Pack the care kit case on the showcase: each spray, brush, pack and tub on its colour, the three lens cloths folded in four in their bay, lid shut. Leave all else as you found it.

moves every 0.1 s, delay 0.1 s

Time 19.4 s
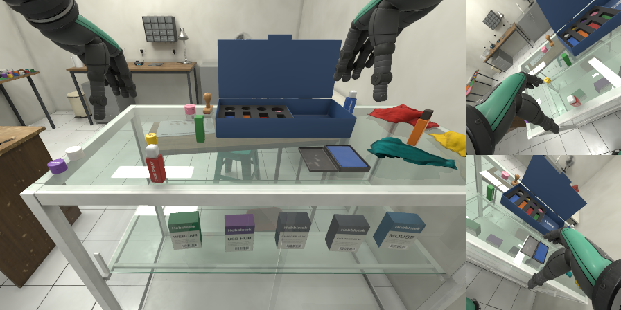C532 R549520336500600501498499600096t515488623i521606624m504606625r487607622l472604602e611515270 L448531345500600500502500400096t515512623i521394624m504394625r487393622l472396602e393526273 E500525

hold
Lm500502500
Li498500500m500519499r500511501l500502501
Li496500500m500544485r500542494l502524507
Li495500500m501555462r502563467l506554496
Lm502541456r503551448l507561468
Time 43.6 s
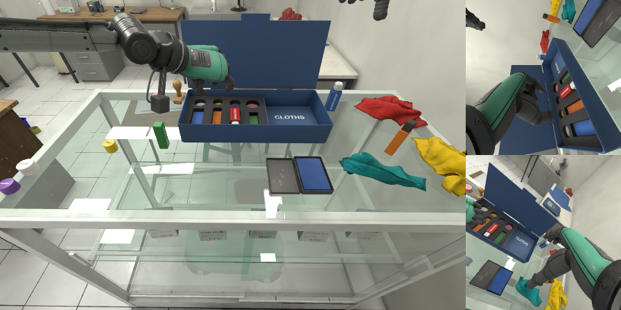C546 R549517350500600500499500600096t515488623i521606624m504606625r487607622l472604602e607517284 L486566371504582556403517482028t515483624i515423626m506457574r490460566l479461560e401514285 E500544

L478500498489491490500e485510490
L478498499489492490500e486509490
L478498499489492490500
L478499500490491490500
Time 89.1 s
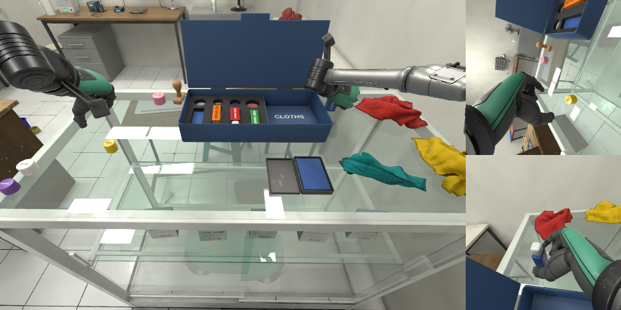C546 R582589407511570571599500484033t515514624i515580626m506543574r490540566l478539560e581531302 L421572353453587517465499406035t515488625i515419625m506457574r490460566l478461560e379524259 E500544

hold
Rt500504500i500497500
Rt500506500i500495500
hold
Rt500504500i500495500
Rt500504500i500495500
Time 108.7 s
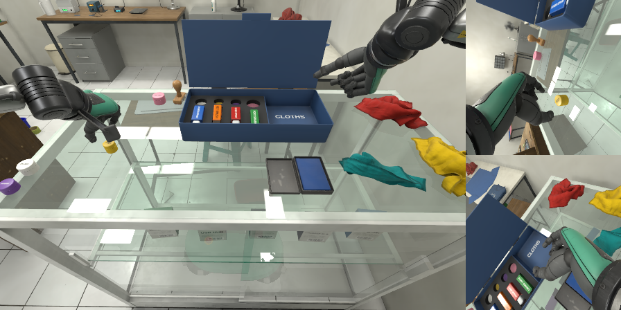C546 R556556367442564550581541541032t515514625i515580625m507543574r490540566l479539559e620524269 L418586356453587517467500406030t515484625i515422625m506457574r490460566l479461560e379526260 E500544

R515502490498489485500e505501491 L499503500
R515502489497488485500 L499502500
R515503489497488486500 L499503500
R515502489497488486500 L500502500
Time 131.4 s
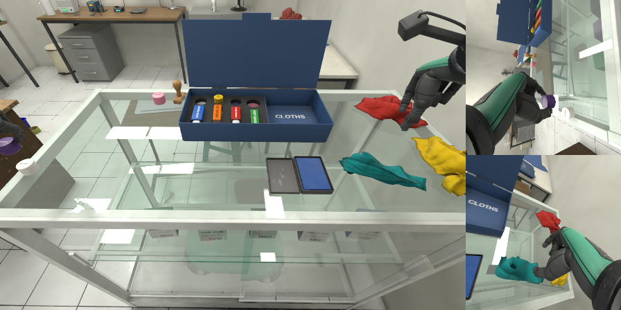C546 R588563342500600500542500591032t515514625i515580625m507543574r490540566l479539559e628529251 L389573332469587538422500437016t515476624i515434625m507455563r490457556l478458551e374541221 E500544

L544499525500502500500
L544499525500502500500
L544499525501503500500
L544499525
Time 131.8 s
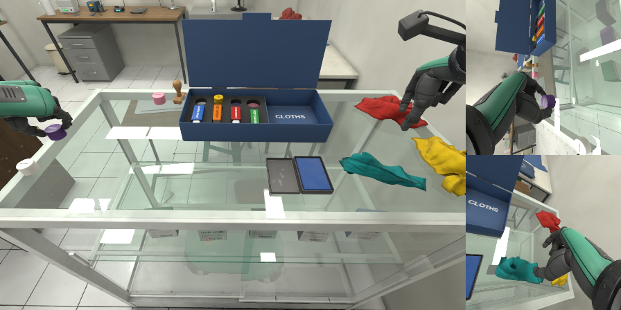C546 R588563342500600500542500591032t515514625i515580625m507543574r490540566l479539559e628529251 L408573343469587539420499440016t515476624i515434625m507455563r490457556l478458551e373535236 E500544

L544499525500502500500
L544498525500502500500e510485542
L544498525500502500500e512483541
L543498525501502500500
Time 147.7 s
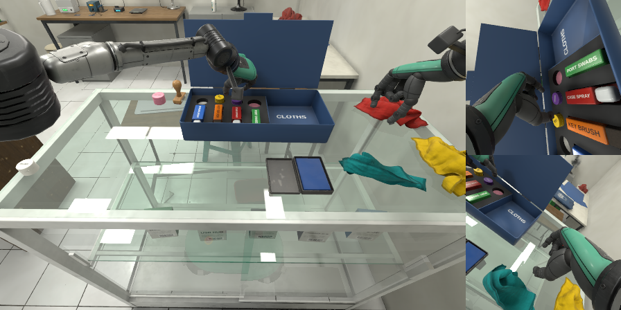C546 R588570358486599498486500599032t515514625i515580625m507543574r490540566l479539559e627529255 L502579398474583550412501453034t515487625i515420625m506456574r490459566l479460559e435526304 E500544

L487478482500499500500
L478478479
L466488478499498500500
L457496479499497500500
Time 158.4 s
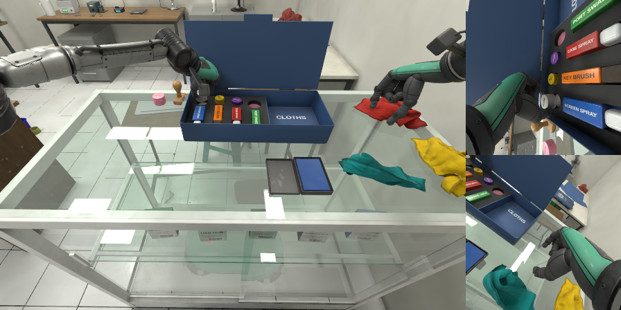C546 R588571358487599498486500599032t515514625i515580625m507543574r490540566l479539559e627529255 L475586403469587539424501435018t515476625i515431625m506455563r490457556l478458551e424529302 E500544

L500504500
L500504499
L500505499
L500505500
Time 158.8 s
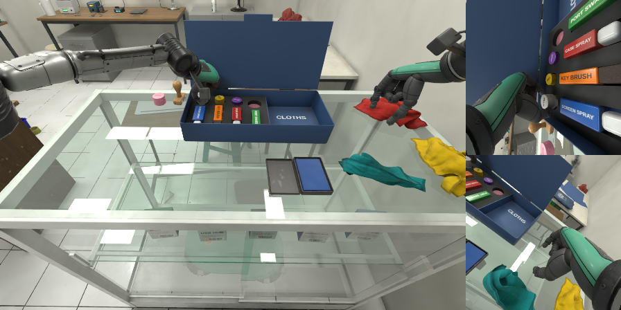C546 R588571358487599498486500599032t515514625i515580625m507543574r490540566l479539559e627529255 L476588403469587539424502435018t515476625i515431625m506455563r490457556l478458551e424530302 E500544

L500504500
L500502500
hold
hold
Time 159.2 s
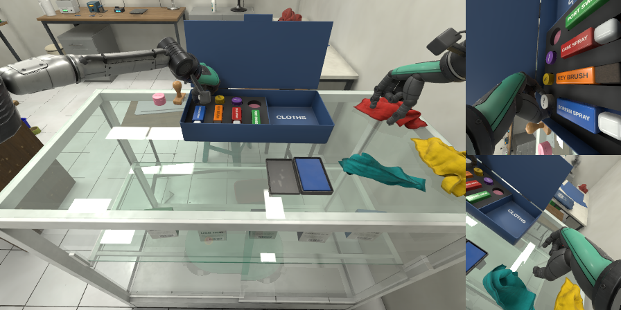C546 R588571358487599498486500599032t515514625i515580625m507543574r490540566l479539559e627529255 L476590403469587539424502435018t515476625i515431625m506455563r490457556l478458551e424531302 E500544

hold
Lt500494499i501506499
Lt499500500i500501500
Lt500501500i500499500
Lt500501500i500498500
Lt500502500i500498500
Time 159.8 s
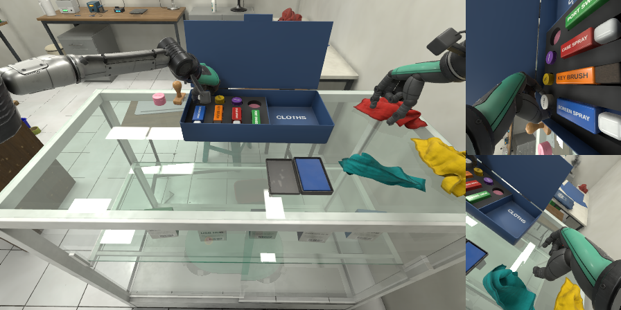C546 R588571358487599498486500599032t515514625i515580625m507543574r490540566l479539559e627529255 L476590403469587539424502435021t514478625i514430626m506455563r490457556l478458551e424531302 E500544

Lt500503500i500497500
Lt500503500i500496500m500501504r500501502l500502503
Lm500502507r500502506l500501503
Lt501501500m500502507r500501505l501502506
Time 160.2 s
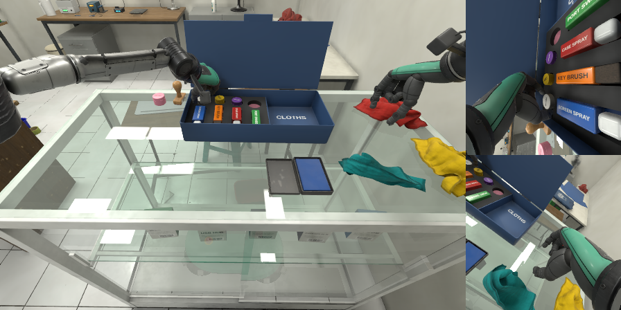C546 R588571358487599498486500599032t515514625i515580625m507543574r490540566l479539559e627529255 L476590403469587539424502435025t514481625i514425626m506457568r490459560l478459553e424530302 E500544

Lm500500506r500501503l501500504
Lm500499505r500500502l500500503
Lr500500502l500500502
Lr500500502
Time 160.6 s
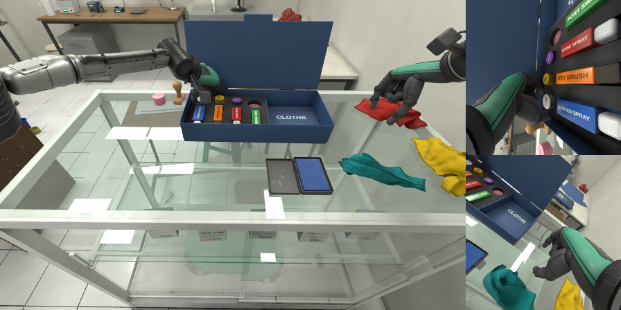C546 R588571358487599498486500599032t515514625i515580625m507543574r490540566l479539559e627529255 L476590403469587539424502435025t515481625i515425626m506457574r490459563l478460558e424531302 E500544

Lr500500502
Lr500500502l501500501
Lr500500502
Ll500501501
L500498499l500501501
L500495499
L499490499
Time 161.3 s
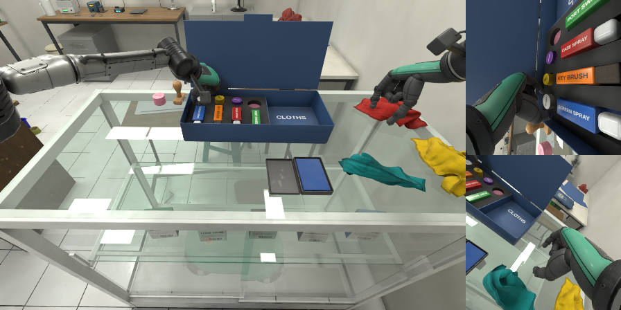C546 R588571358487599498486500599032t515514625i515580625m507543574r490540566l479539559e627529255 L476589403469587539424502435026t515481625i515425626m506456574r490459566l478461560e424530302 E500544

L499485498e498490499
L500484497
L501487498
L500492499
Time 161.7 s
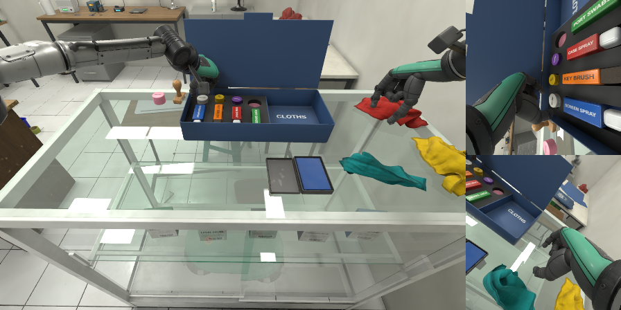C546 R588570358486599498486500599032t515514625i515580625m507543574r490540566l479539559e627529255 L476582402469587539424502435026t515481625i515425626m506456574r490459566l478461560e423526301 E500544

hold
L500499499
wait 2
R500499500 L500499500
Re500503500 Le499502500
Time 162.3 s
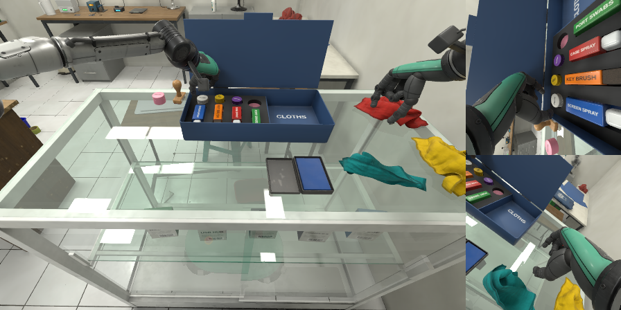C546 R588570358487599498486500599032t515514625i515580625m507543574r490540566l479539559e627529255 L476582402469587539424502435026t515481625i515425626m506456574r490459566l478461560e423526301 E500544

R500498500e500507501 L500499500e498504500
Re500512501 Le497507500
Re500514501 Le496509500
Re501517502 Le496510501
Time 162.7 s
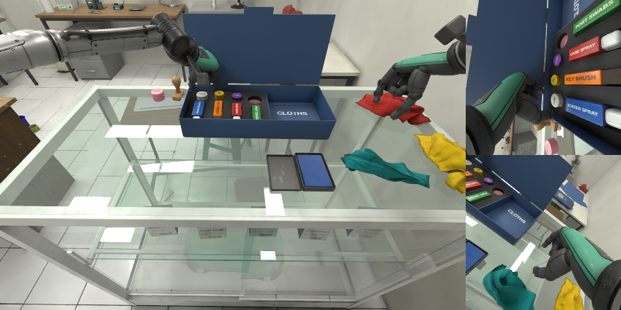C547 R588564356487599498486500599032t515514625i515580625m507543574r490540566l479539559e627527254 L476576400469587539424502435026t515481625i515425626m506456574r490459566l478461560e422523300 E500544

Re500518503 Le496511501
Re500517503 Le496511501
R499499499e500516504 Le496512501
R499499500e500514504 L500499499e497510501
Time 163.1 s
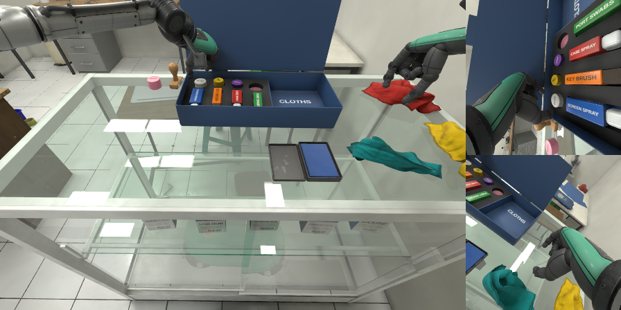C548 R588556354487599498486500599032t515514625i515580625m507543574r490540566l479539559e627527253 L476568398469587539424502435026t515481625i515425626m506456574r490459566l478461560e421520298 E500544

Re500512503 Le498508501
R500500500e500509502 Le498507501
Re500505501 L500500500e499504501
hold
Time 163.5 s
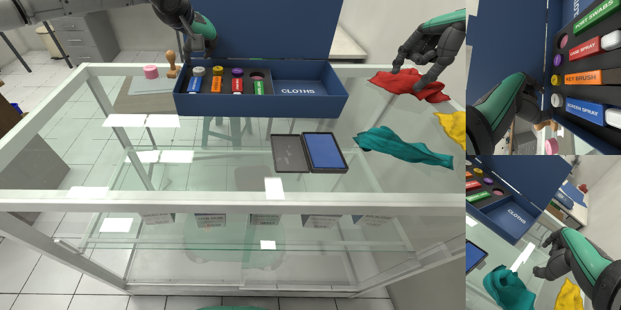C549 R588552353487599498486500599032t515514625i515580625m507543574r490540566l479539559e627526253 L476564397469587539424502435026t515481625i515425626m506456574r490459566l478461560e420518297 E500544

hold
hold
L499496497t500504500i501496500
L497491493t500508500i501493500
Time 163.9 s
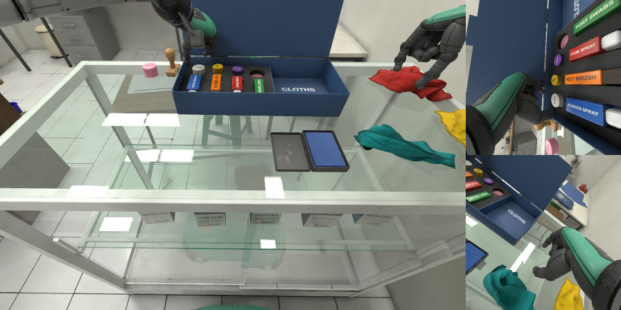C549 R588551353487599498486500599032t515514625i515580625m507543574r490540566l479539559e627526253 L476563397469587539424502435026t515481625i515424626m506456574r490459566l478461560e420518297 E500544

L495484490
L492481488500501500500
L482482490502505501500
L473487493504509502500
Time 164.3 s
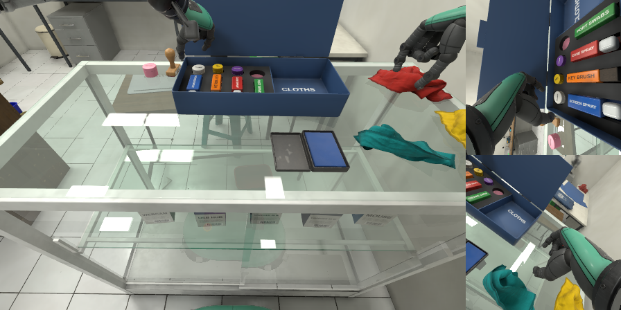C549 R588552353487599498486500599032t515514625i515580625m507543574r490540566l479539559e627526253 L473557392470587540423502437036t515489625i516418626m506456574r490459566l478461560e413515293 E500544

L464494499505512503500e472503484
R499500500 L459500504506514503500
L458503506507515503500
L458502506507515504500
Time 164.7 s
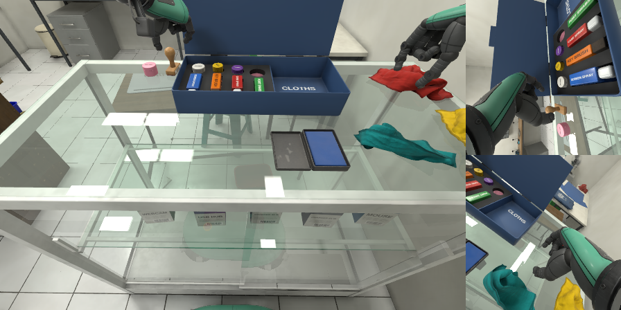C549 R588551352487599498486500599032t515514625i515580625m507543574r490540566l479539559e627526252 L458553393474581552413503452037t515489625i516418626m506456574r490459566l478461560e402518287 E500544

L458503506507515504500
L458504507507515504500
L461511512507514504500
L466520518506513503500
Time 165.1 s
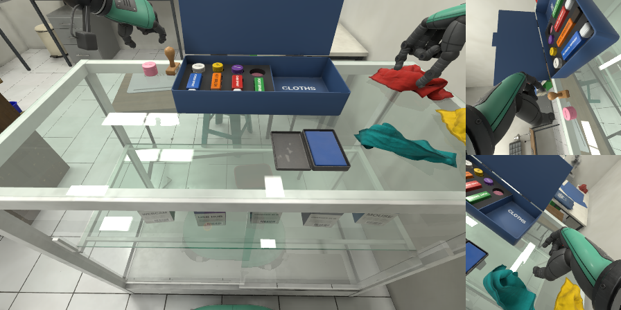C549 R588551352487599498486500599032t515514625i515580625m507543574r490540566l479539559e627526253 L439556397484573566403502474037t515489625i516418626m506456574r490459566l478461560e396527283 E500544

L480528522504509502500e510517510
L493531523
L500528521501501501500
L502523517
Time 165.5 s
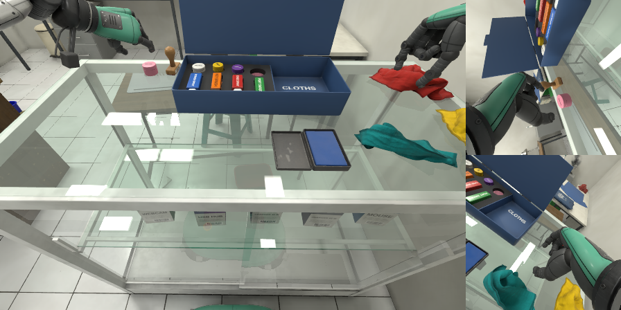C549 R588551352487599498486500599032t515514625i515580625m507543574r490540566l479539559e627526252 L433566404488571569402501482037t515489625i516418626m506456574r490459566l478461560e402533288 E500544

L502516512
L501511508
L500506504
L500503502
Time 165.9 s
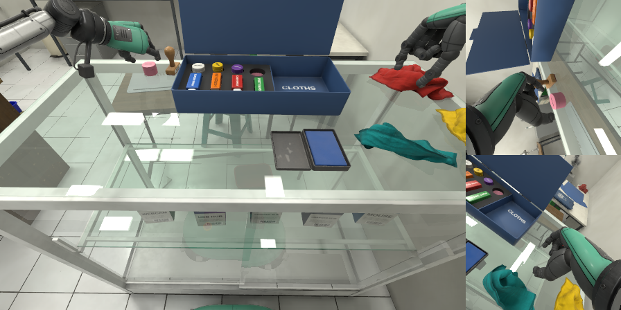C549 R588551352487599498486500599032t515514625i515580625m507543574r490540566l479539559e627526252 L434573409488571569402500482037t515489625i516418626m506456574r490459566l478461560e406536292 E500544

hold
hold
hold
L500501501
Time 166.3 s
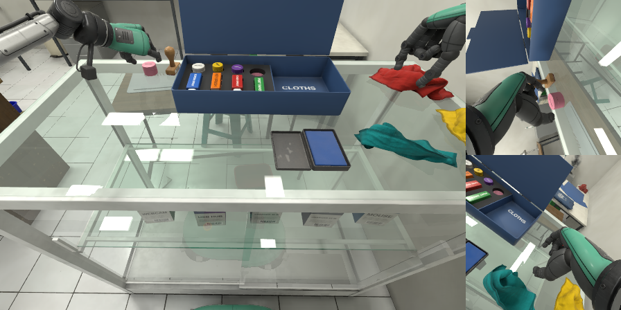C549 R588551352487599498486500599032t515514625i515580625m507543574r490540566l479539559e627526252 L434574410488571570402500482037t515489625i516418626m506456574r490459566l478461560e407537292 E500544

L500504502
L500508504
L499510506
L499509505
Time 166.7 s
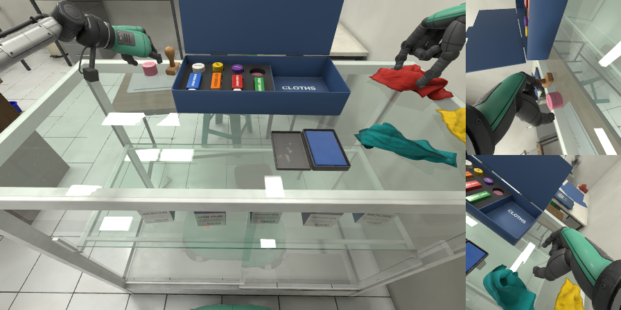C549 R588551352487599498486500599032t515514625i515580625m507543574r490540566l479539559e627526252 L433577412488571569402500482037t515489625i516418626m506456574r490459566l478461560e409538293 E500544

L500506504
hold
hold
L500500499
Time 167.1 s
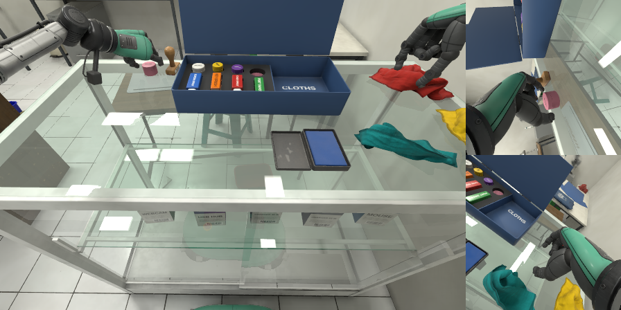C549 R588551352487599498486500599032t515514625i515580625m507543574r490540566l479539559e627526252 L433578412488571570402500482037t515489625i516418626m506456574r490459566l478461560e411539294 E500544

hold
Lt500496500i500502500
Lt500493500i500504500
hold
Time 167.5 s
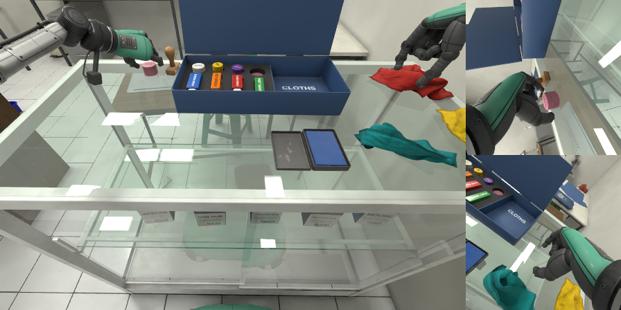C549 R588551352487599498486500599032t515514625i515580625m507543574r490540566l479539559e627526252 L433578412488571570402500482033t515486625i516420626m506456574r490459566l478461560e411539294 E500544

Lt500495500i500505500
Lt500496500i500505500
Lt500496500i500506500
Lt500496500i500506500
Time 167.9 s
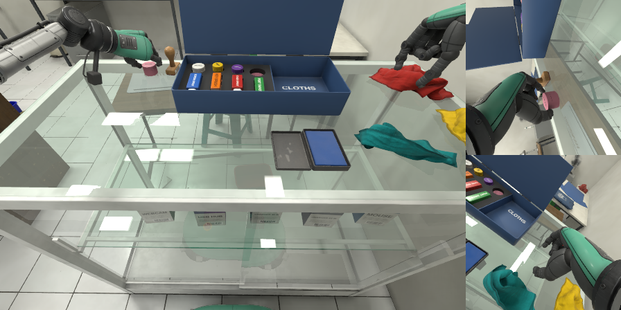C549 R588551352487599498486500599032t515514625i515580625m507543574r490540566l479539559e627526252 L433578412488571570402500482024t515480625i516426626m506456574r490459566l478461560e411539294 E500544

Lt500495500i500506500
Lt500497499i500503499
Lt500493498i500507498m500500498r500500499l501500499
Lt501489497i501511497m500500497r500500497l501500497
Lt501488498i501512498m500500497
Lm500500497r500500497l501500497
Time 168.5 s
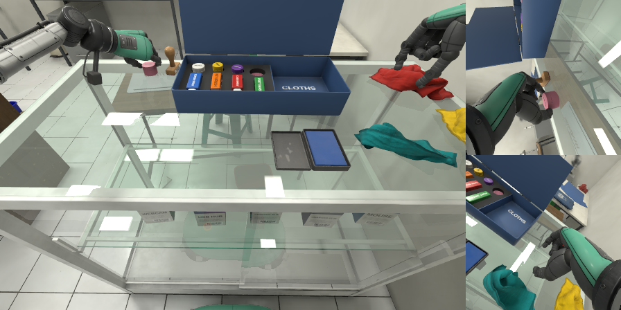C549 R588551352487599498486500599032t515514625i515580625m507543574r490540566l479539559e627526252 L433578412488571569402500482021t515478624i515428625m506456571r490459563l479461557e411539294 E500544

Lm500500497r500500497l501500497
Lm500500497
Lm500500497r500500497l500500498
Lm500500497l500500498
L500499500t500488498m500500497r500499497
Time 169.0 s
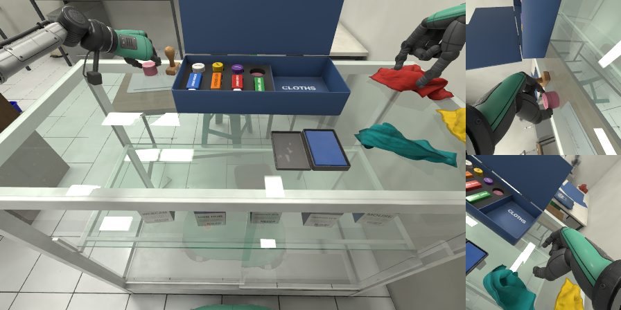C549 R588551352487599498486500599032t515514625i515580625m507543574r490540566l479539559e627526252 L433578412488571570402500482021t515478624i515428626m506456567r490460560l479461554e411539294 E500544

L500495497
L499490493m500499497r500499498l500499499
L498484488500500501500
L499479484
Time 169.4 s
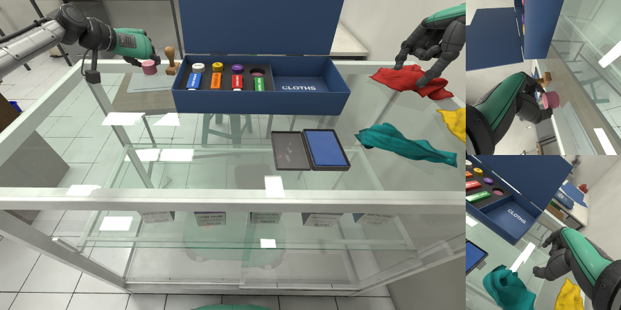C549 R588551352487599498486500599032t515514625i515580625m507543574r490540566l479539559e627526252 L433574410487571570402500482021t515478625i515428626m506455563r490459557l479460552e407537292 E500544

L502473479r499499499l500499499e477483484
L506469476e477481482
L512465473e479480481
L518464473
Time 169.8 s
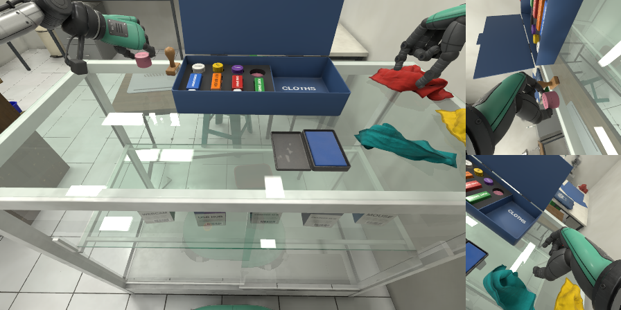C549 R588551352487599498486500599032t515514625i515580625m507543574r490540566l479539559e627526253 L436562400487570570402500482021t515478625i515428626m506455563r490458556l478459551e397530285 E500544

L526465475500499500500
L533471478499498500500
L541480484499497500500
L548489491500496500500e511484508
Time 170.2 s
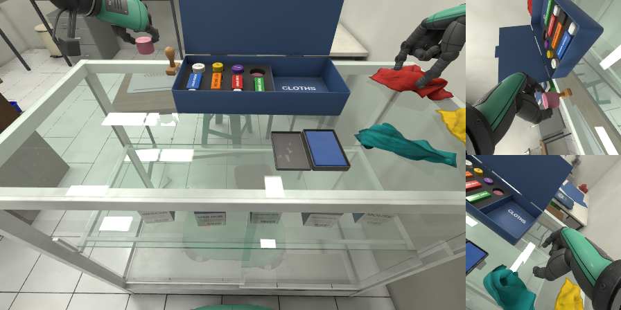C549 R588551352487599498486500599032t515514625i515580625m507543574r490540566l479539559e627526253 L449550392485571569402500479021t515478625i515428626m506455563r490458556l478459551e395523282 E500544

L551496496500495500500e519483513
Re500498499 L552498499500495500500e524485516
L552501500500495500500e527487517
L552499500500495499500
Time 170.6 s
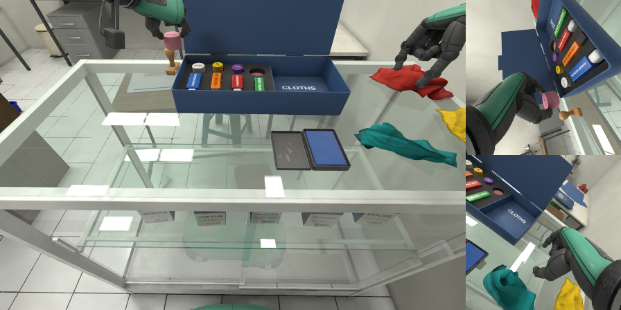C549 R588551352487599498486500599032t515514625i515580625m507543574r490540566l479539559e627525252 L468549391481571568404499473021t515478625i515428626m506455563r490458556l478459551e405516288 E500544

L551502499500494499500
L551500499500494500500
L552500500500495500500
L552500500500495500500e543492514
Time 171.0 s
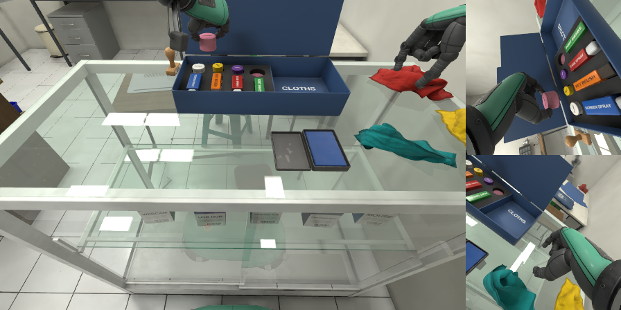C549 R588551352487599498486500599032t515514625i515580625m507543574r490540566l479539559e627526252 L490549391475571566406499466021t515478625i515428626m506455563r490458556l478459551e420513296 E500544

L551502500501495500500e546492512
L549504500501495500500
L540514502500496500500
L529523505500497500500
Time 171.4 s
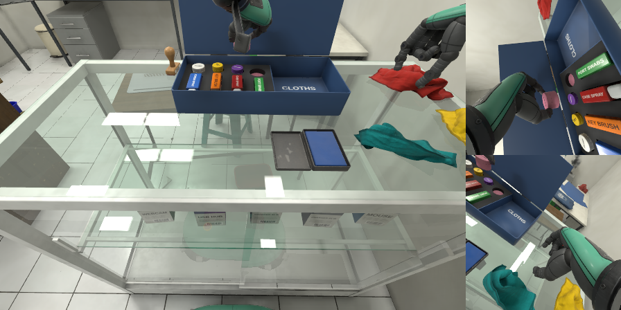C549 R588551352487599498486500599032t515514625i515580625m507543574r490540566l479539559e627526252 L511551391471571564409500459021t515478624i515428626m506455563r490458556l478459551e438512300 E500544

L516527507
L508526507
L503520505
L502514503
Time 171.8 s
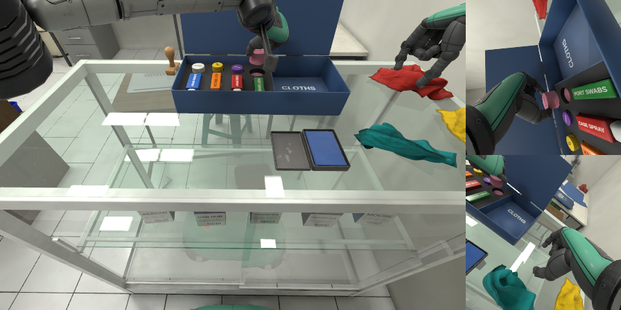C549 R588551352487599498486500599032t515514625i515580625m507543574r490540566l479539559e627526252 L517562394469571563410499457021t515478625i515428626m506455563r490458556l478459551e445518302 E500544

L501507501
hold
hold
L499500500500500499500
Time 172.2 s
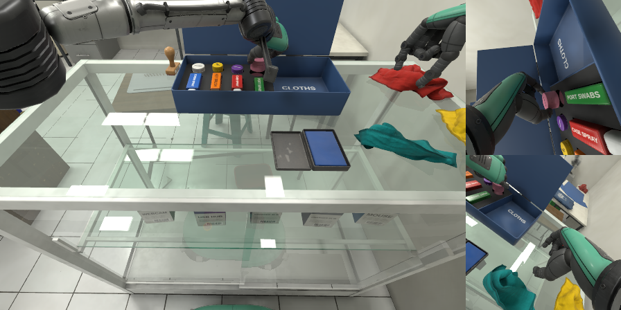C549 R588551352487599498486500599032t515514625i515580625m507543574r490540566l479539559e627526252 L518565395469571564410499457021t515478625i515428626m506455563r490458556l478459551e445519302 E500544

L499501501
L500503501499500499500
L501503500499500499500
L501503500499500499500
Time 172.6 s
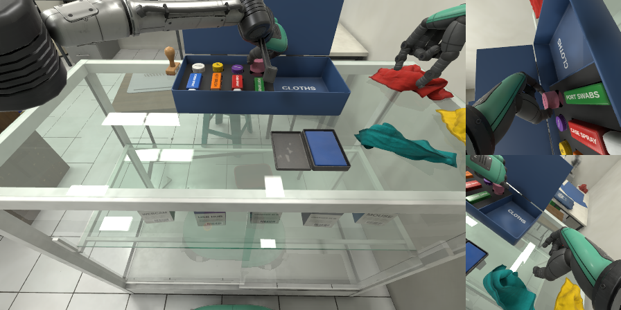C549 R588551352487599498486500599032t515514625i515580625m507543574r490540566l479539559e627526252 L518566395470572563410500457021t515478624i515428626m506455563r490458556l478459551e445520303 E500544

L500503500499500498500
L500504500
L499505500
L500505500
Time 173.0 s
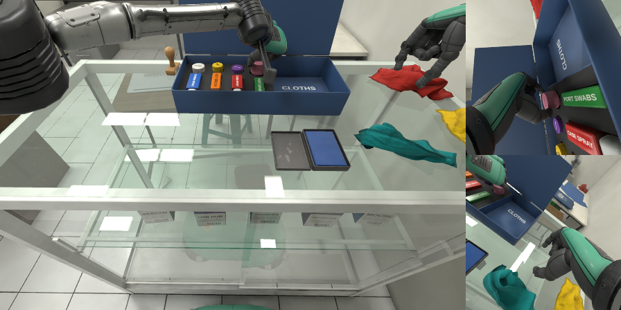C549 R588551352487599498486500599032t515514625i515580625m507543574r490540566l479539559e627526252 L518568395472573562410502457021t515478625i515428626m506455563r490458556l478459551e445522303 E500544

L500505500
L500505500
L500505500
L500505500
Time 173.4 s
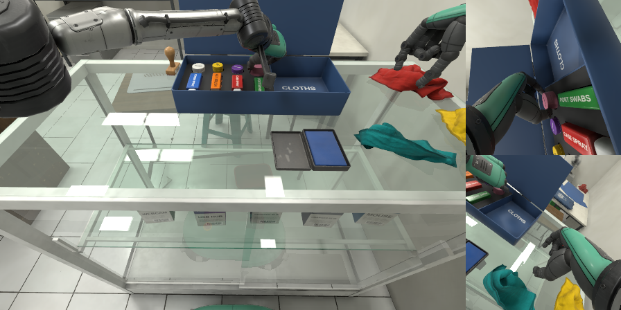C549 R588551352487599498486500599032t515514625i515580625m507543574r490540566l479539559e627526252 L518570395472573562410502457021t515478625i515428626m506455563r490458556l478459551e445523303 E500544

L500504500
Le502497500
hold
hold
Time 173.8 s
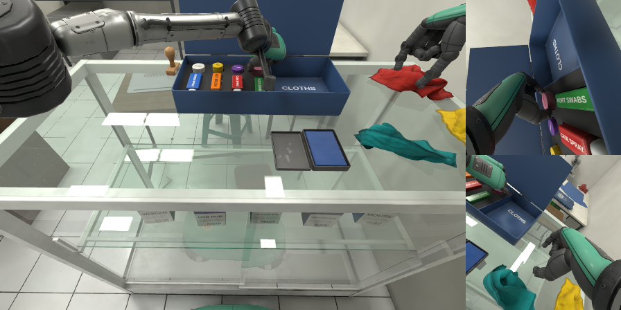C549 R588551352487599498486500599032t515514625i515580625m507543574r490540566l479539559e627526253 L518571395472573563410502457021t514478624i515428626m506455563r490458556l478459551e445522303 E500544

hold
Lt501494499i501506499
Lt501500500i500501500
Lt500501500i500499500
Lt500501500i500498500
Lt500502500i500498500
Lt500503500i500497500
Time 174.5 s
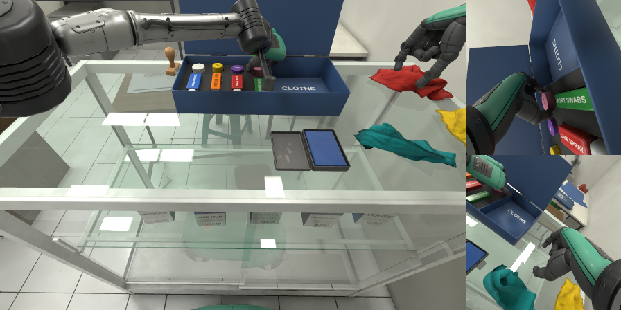C549 R588551352487599498486500599032t515514625i515580625m507543574r490540566l479539559e627526252 L518571395472573562410502457025t514481625i515425626m506455563r490458556l478459551e445522303 E500544

Lt500505500i500496500m500501504r500501502l500500502
Lt500503500m500502507r500502506l500501503
Lt501502500m500502507l501503504
Lt501500500m500500506l501501505
Lm500499505r500500502
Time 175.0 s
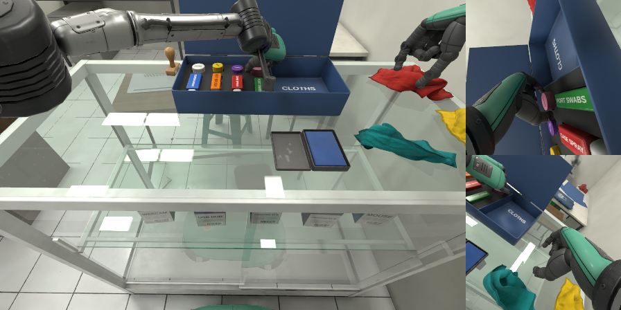C549 R588551352487599498486500599032t515514625i515580625m507543574r490540566l479539559e627526252 L518571395472573562410502457029t514484625i515422626m506457570r490460562l478461555e445522303 E500544

Lr500500502l500499503
Lr500500502l500500502
Lr500500502
Lr500500502
hold
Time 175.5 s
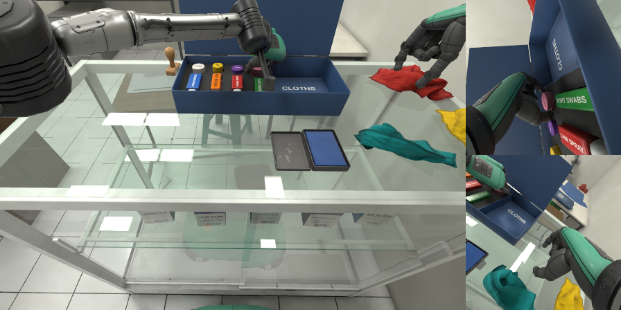C549 R588551352487599498486500599032t515514625i515580625m507543574r490540566l479539559e627526252 L518571395472573562410502457030t515484625i515422626m506456574r490460566l478461559e445522303 E500544

hold
L499496500
L499492499
L500487498
L500484497
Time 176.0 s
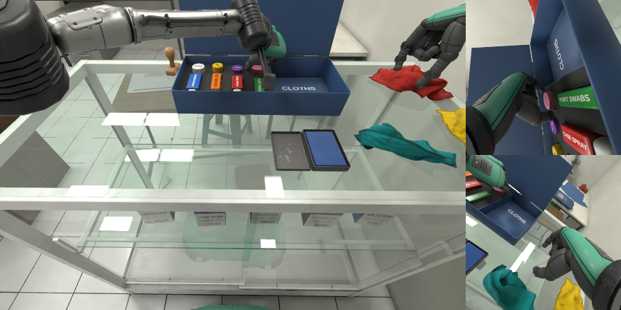C549 R588551352487599498486500599032t515514625i515580625m507543574r490540566l479539559e627526252 L518568395472573562410502457030t515484625i515422626m506456574r490460566l478461559e445521303 E500544

L500485498
L500489499
hold
hold
